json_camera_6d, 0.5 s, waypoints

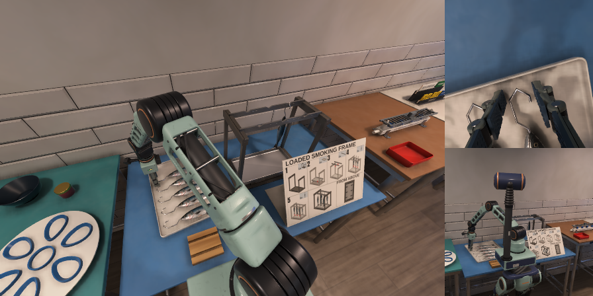R -341 158 865, -9 65 75, -42 -71 57, 43. Base. Head -19 44. Camera 742, 0 -72 -69
{"arm": {"position": [-0.341, 0.158, 0.865], "rotation": [-0.902, 0.268, -0.337, -0.422, -0.708, 0.566], "gripper": 0.043}, "base": [0.000, 0.000, 0.000], "head": [-0.336, 0.765]}

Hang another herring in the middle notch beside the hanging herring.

{"arm": {"position": [-0.341, 0.158, 0.864], "rotation": [-0.902, 0.268, -0.337, -0.422, -0.710, 0.564], "gripper": 0.027}, "base": [0.000, 0.000, 0.000], "head": [-0.336, 0.765]}
